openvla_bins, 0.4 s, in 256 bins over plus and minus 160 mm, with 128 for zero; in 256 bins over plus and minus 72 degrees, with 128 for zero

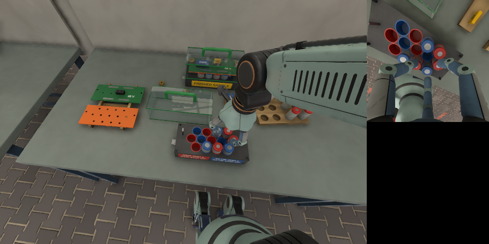R 146 35 483, 0 51 86, 100 8 -4, 45, tips 0 -31 147, 26 15 146, -26 15 147. Base. Camera 1417, 0 -51 -86

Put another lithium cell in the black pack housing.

209 99 145 128 125 125 81 128 128 128 128 128 128 128 128 128 128 128 128
